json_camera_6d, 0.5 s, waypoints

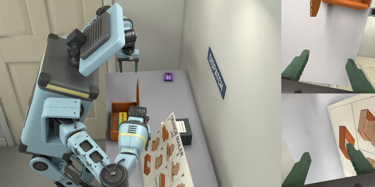R -15 244 1573, -1 76 65, 100 -5 7, 68. L -64 -128 1898, 0 76 65, -100 -1 1, 70. Base. Camera 2200, 0 -76 -65
{"right": {"position": [-0.015, 0.244, 1.573], "rotation": [-0.081, -0.653, 0.753, 0.997, -0.046, 0.067], "gripper": 0.068}, "left": {"position": [-0.064, -0.128, 1.898], "rotation": [-0.015, 0.653, -0.757, -1.000, -0.009, 0.012], "gripper": 0.070}, "base": [0.000, 0.000, 0.000]}

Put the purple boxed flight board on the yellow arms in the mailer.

{"right": {"position": [-0.014, 0.245, 1.573], "rotation": [-0.081, -0.652, 0.754, 0.997, -0.046, 0.068], "gripper": 0.068}, "left": {"position": [0.075, -0.140, 2.040], "rotation": [-0.051, 0.657, -0.752, -0.999, -0.031, 0.041], "gripper": 0.070}, "base": [0.000, 0.000, 0.000]}
